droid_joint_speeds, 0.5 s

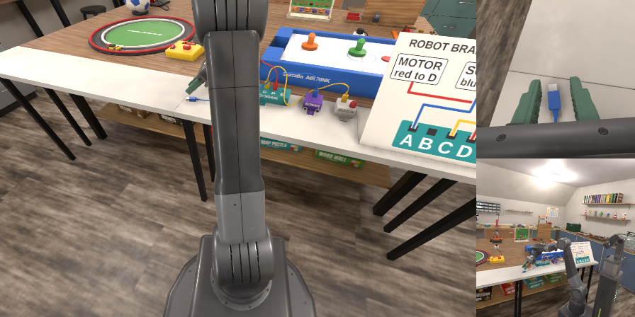R joints -8 35 67 49 74 88, 607 201 52, 3 74 -68, 100 -4 -1, 33. Torso joints 138. Base. Camera -90 3 457, 66 3 -75, 4 -100 0

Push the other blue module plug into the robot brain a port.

[0.03, 0.07, 0.07, 0.05, -0.01, -0.20, 0.81, 0.000, 0.000, 0.000, 0.000]
